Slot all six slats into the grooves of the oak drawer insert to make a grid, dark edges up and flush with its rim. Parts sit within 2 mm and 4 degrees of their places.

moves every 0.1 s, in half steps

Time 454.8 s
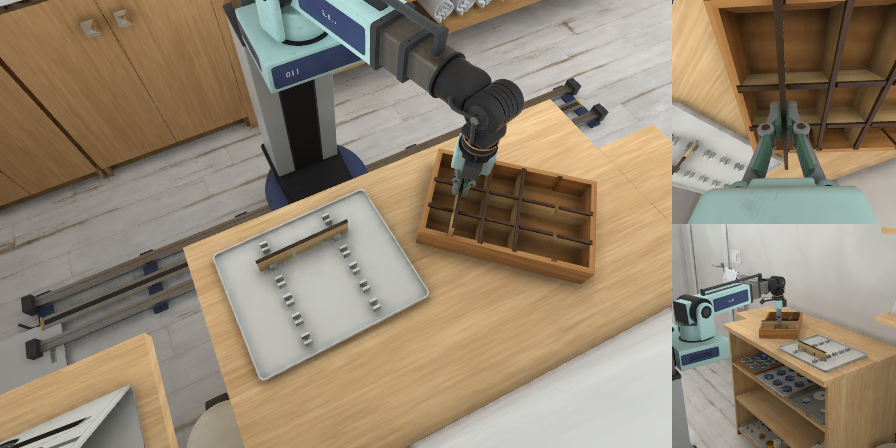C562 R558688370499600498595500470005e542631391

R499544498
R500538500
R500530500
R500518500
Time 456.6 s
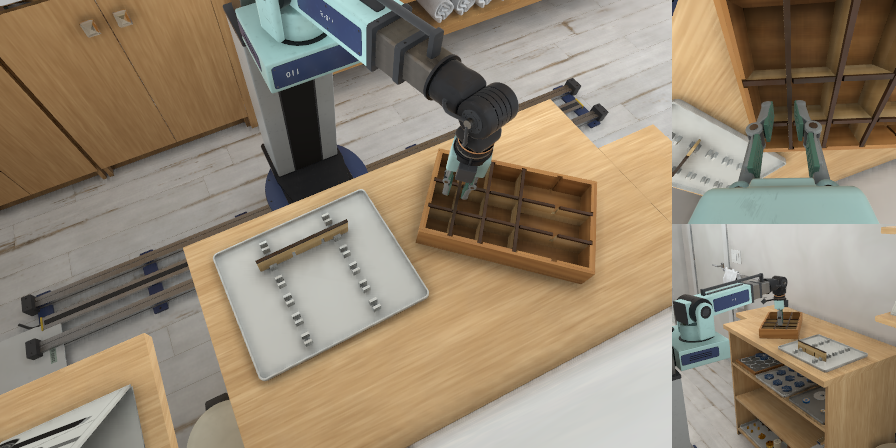C562 R554684369500600499595500468026e539629389

R385466467500530500500
R371488462501536502500
R368496462501540502500
R368500462501540502500
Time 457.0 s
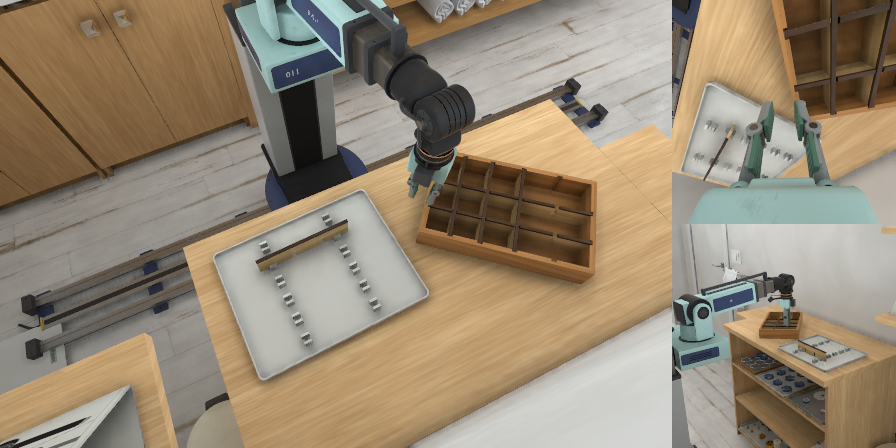C562 R533680363500600500587500451026e522625385

R368500462500540500500
R367500460498538501500
R367500460498540501500
R368500462500540503500
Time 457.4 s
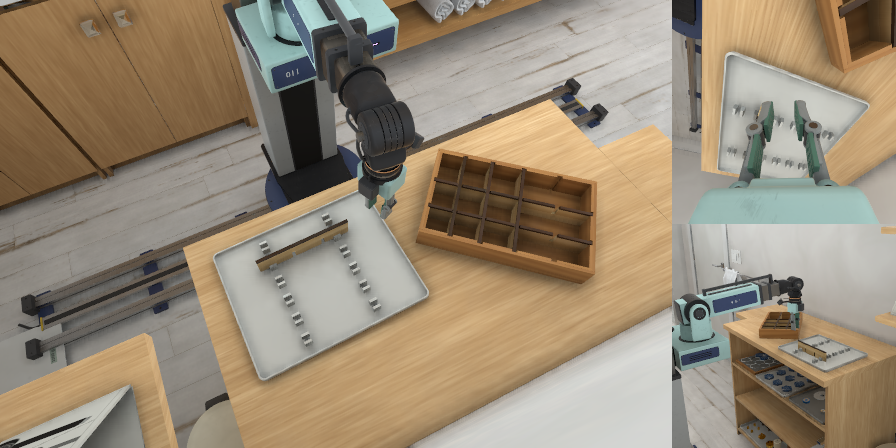C562 R511680356500600500573500432026e503625379

R368500462501540502500
R368502462501538502500
R371504462498538501500
R379514463498534501500
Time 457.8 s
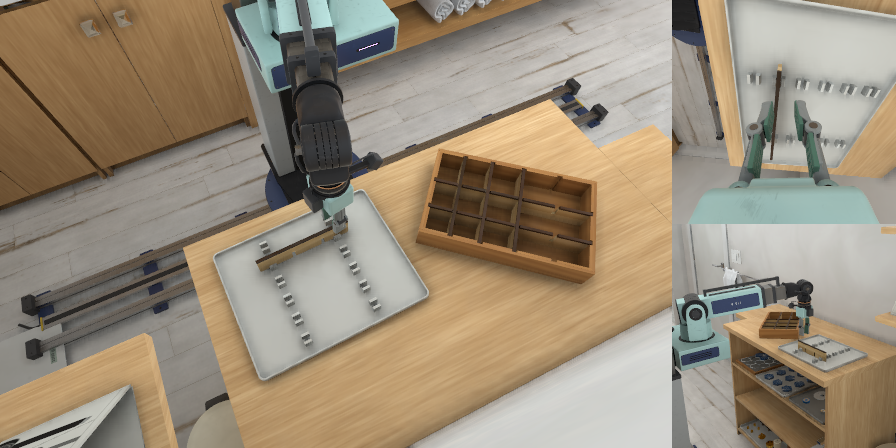C562 R488680349501600500555500417026e485626373

R396524469498528501500
R431528479
R466526488500508503500
R490516497
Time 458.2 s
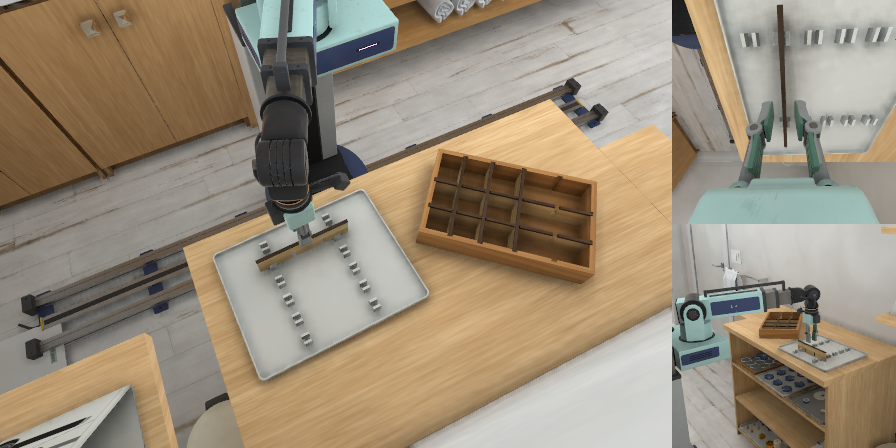C562 R474684344500600500545500411026e474629369

hold
R500502500500500500500
hold
hold
hold
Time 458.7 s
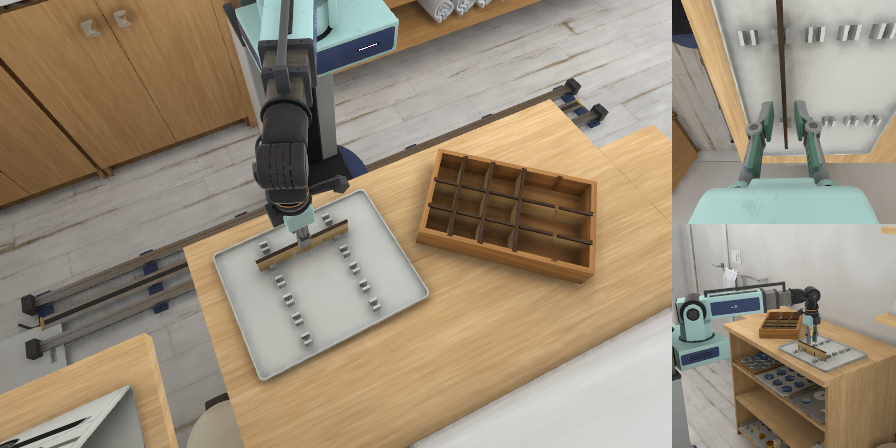C562 R474686344500600500544500410026e474630369

R501526502
R501550502
R500560500
R500552500
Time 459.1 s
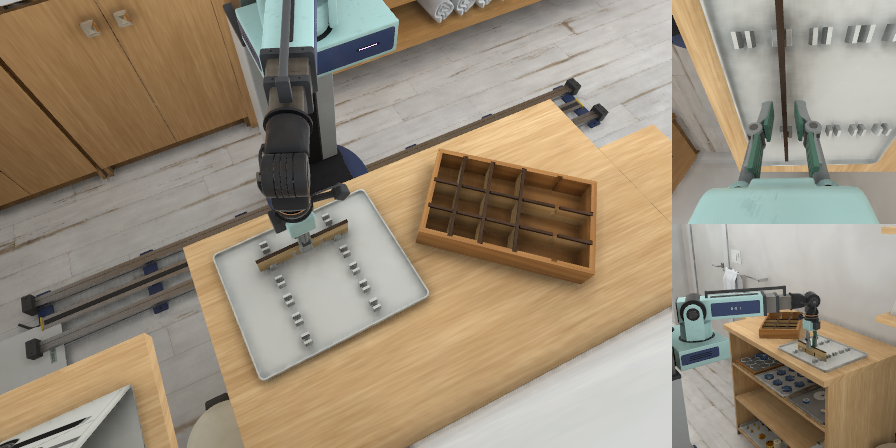C562 R474693344500600500544500410026e474635369

R500532500
hold
hold
R500500500500500500474
hold
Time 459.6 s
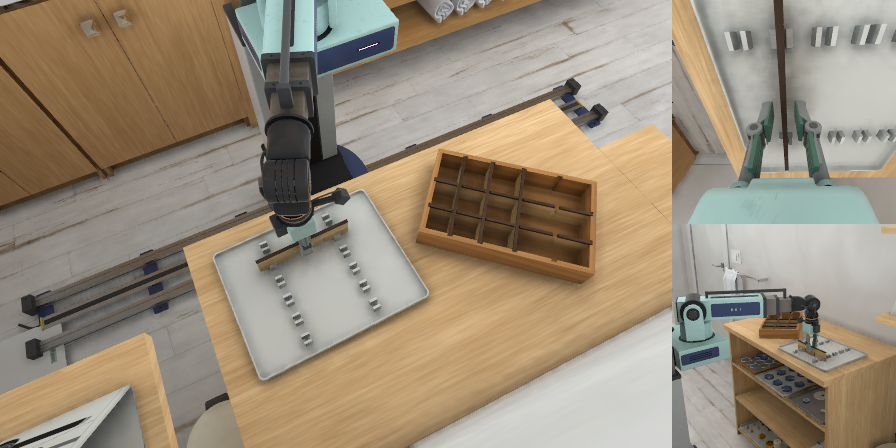C562 R474696345500600500544500410026e474638369

hold
hold
hold
hold
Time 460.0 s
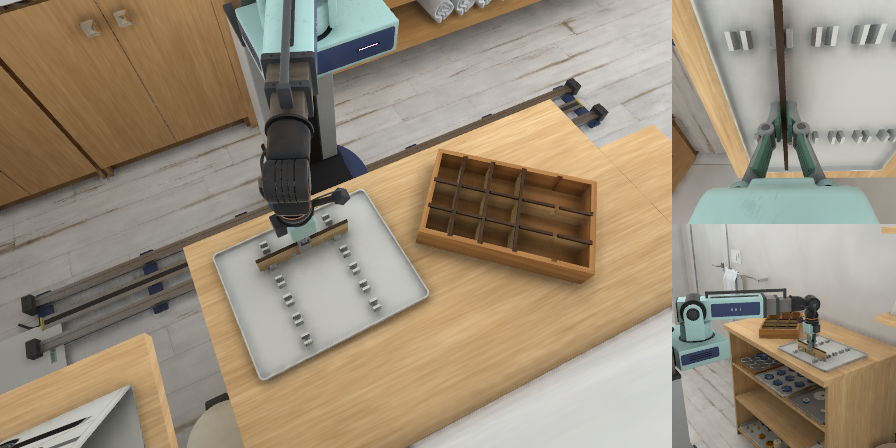C562 R474696345500600500544500410005e474638369

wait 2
R500474500
R502446499
R507410500
R521392501500504500500
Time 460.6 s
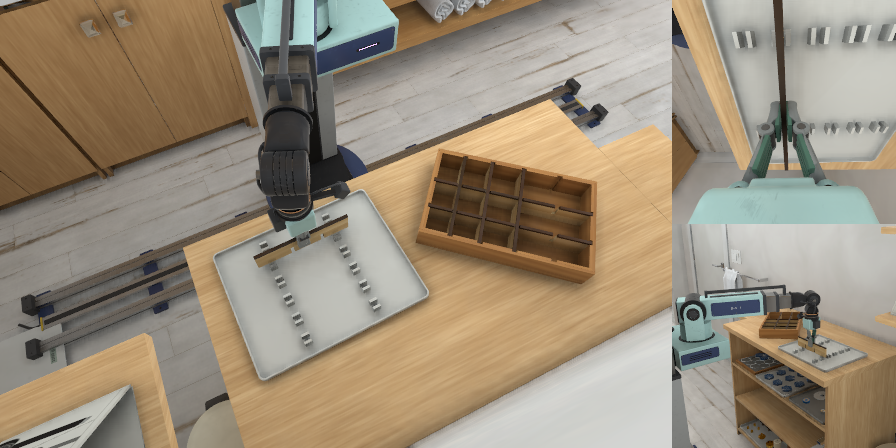C562 R475688344500600500544500410005e474632369

R558404504500516500500
R596432507500532500500
R624464509501552502500
R637484509501566502500
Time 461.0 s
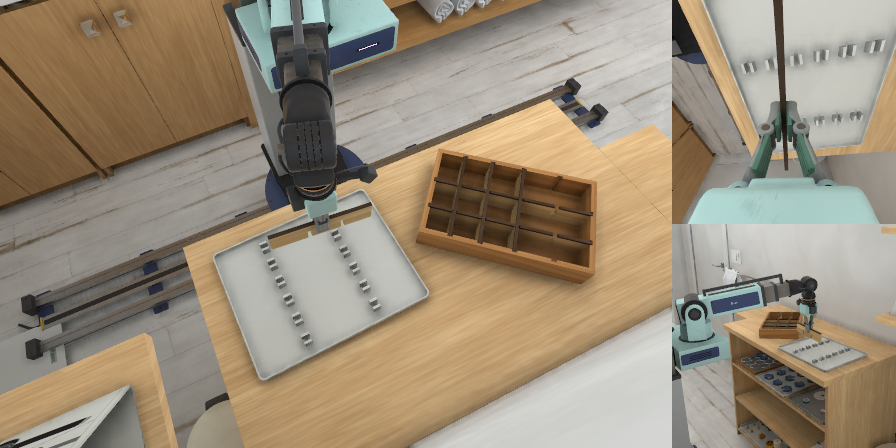C562 R488675345499600500530500405005e485621370

R640496509501574502500
R643500510498576501500
R641502511498578501500
R641502511500578500500
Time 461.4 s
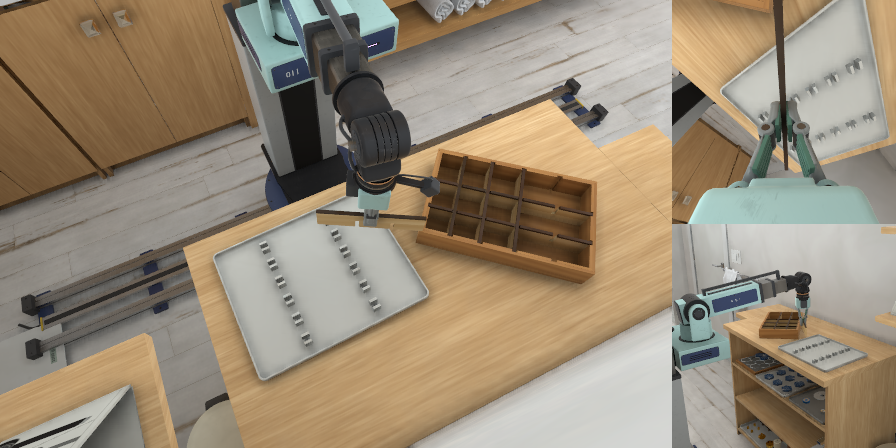C562 R512674347497600500486500401005e506620371

R640500509500578500500
R642500508502578499500
R640500509501578502500
R641500511503578500500
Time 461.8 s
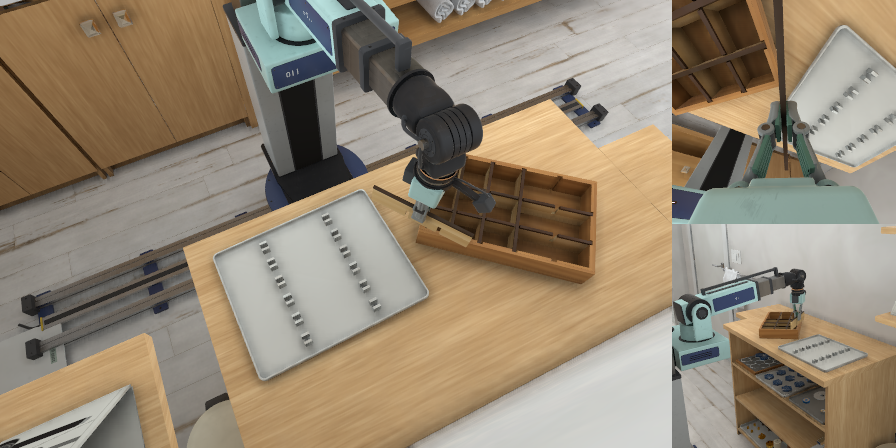C562 R536674349497600501443499418005e527620371

R641500511503576500500
R641500511502576499500
R640500509500578500500
R640500509500578500500
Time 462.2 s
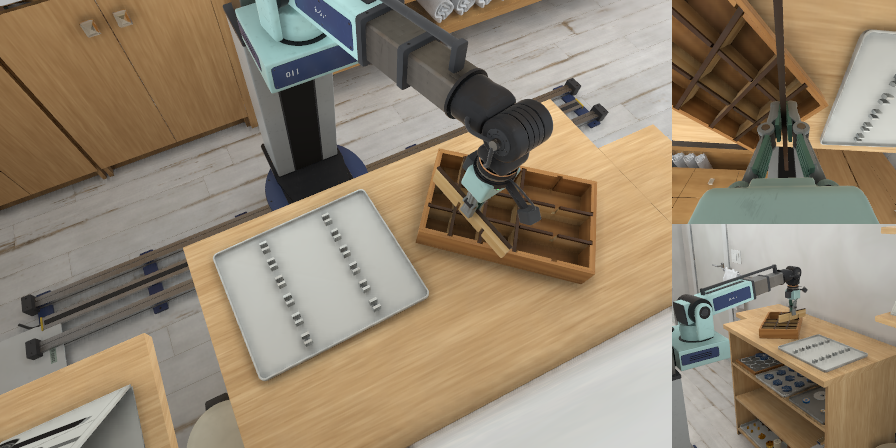C562 R557675351497600503416500446005e548620370

R640500509502578499500
R640500509502578499500
R640500509502578499500
R640502509502576499500
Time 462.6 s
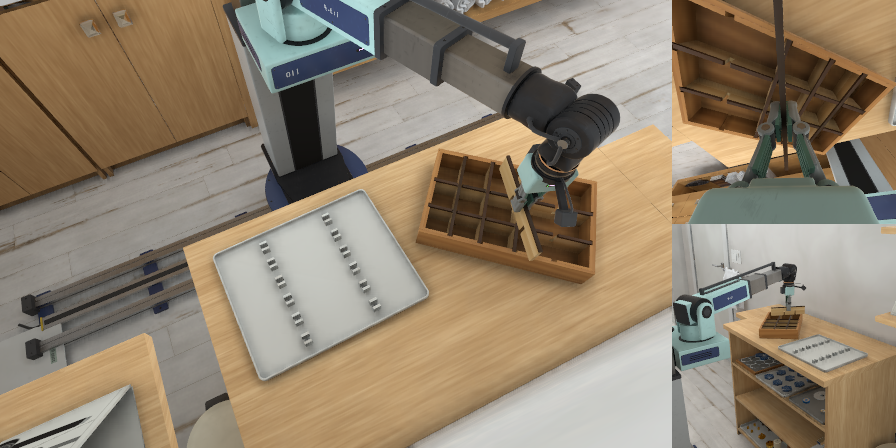C562 R584675353499600505400499495005e569620369

R633510510503564498500
R617520509503550498500
R578524506502530499500
R538522501
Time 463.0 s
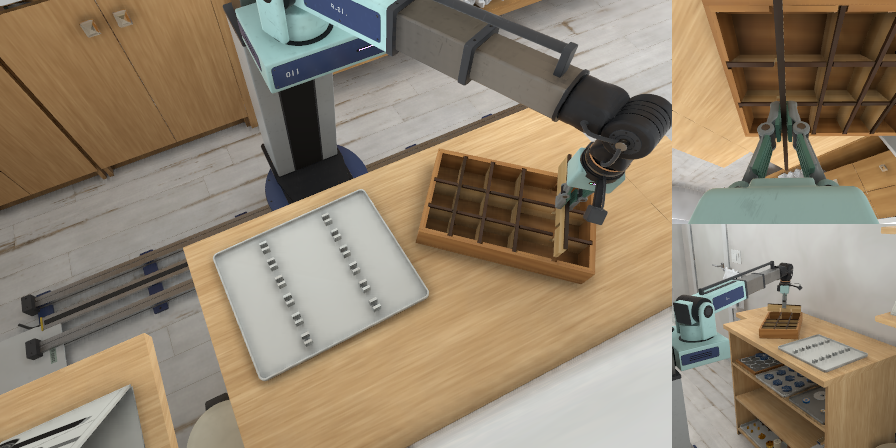C562 R605677355501600506404499528005e586622369

R510514500
hold
hold
hold
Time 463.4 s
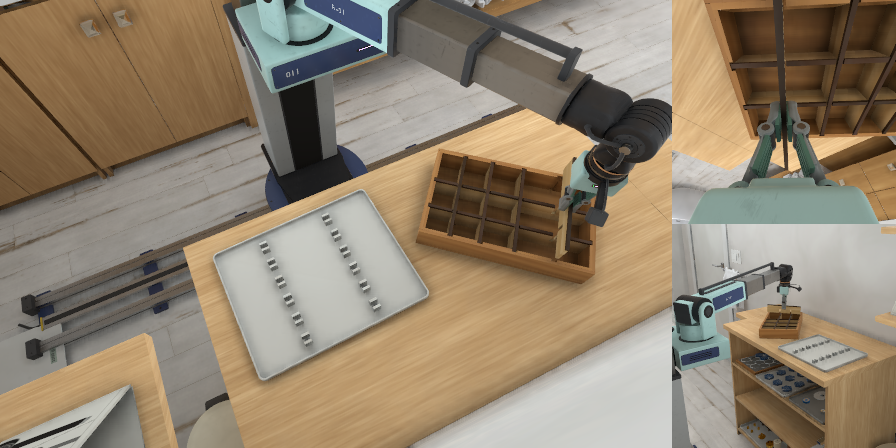C562 R606679355502600506404500529005e587624369

R500514500
R500528500
R499530498
R498522497498500501500
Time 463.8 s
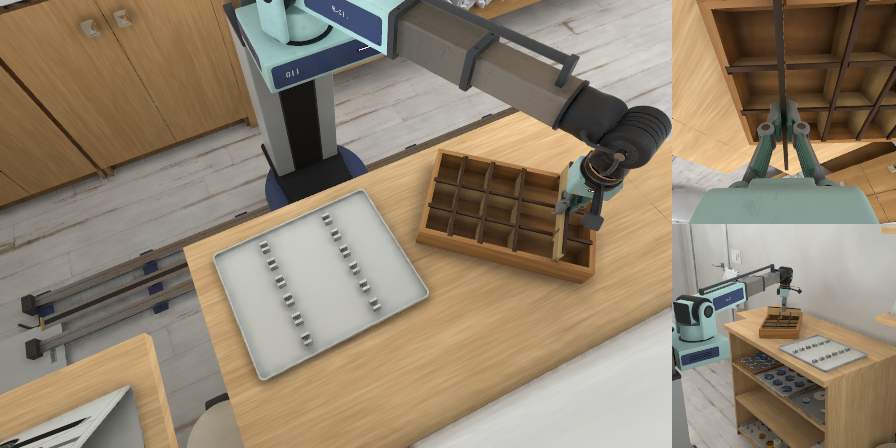C562 R606683355502600506404500529005e587627369

R498516497496500501500
R500520500494500502500
R501530502491500502500
R501538504491500502500
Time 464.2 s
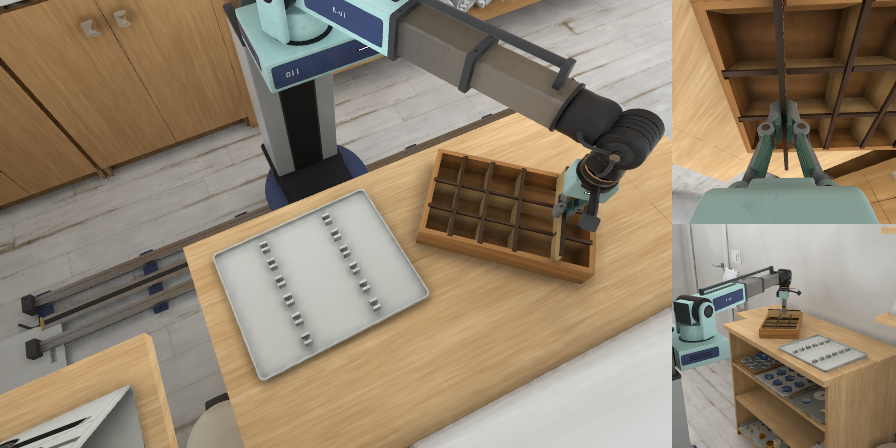C562 R606687355501600502404500529005e588630370

R500542503494500502500
R501542502
R500538500
R500532500
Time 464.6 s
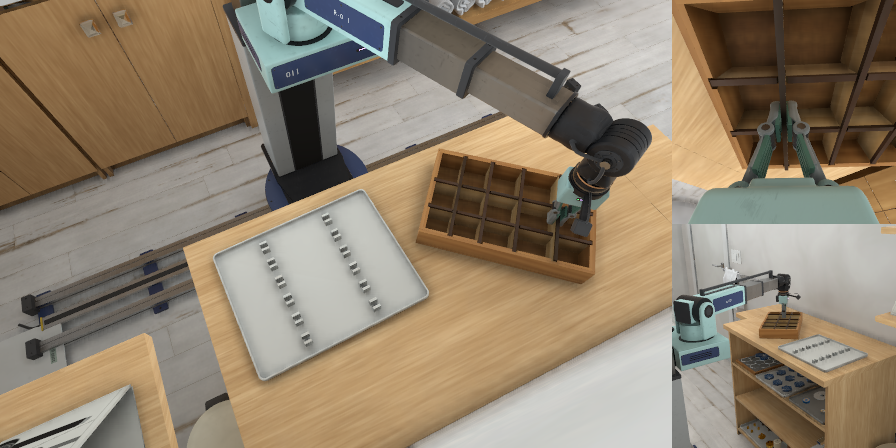C562 R606694355500600500404500529005e588636372

hold
hold
hold
R501504502500500500520
hold
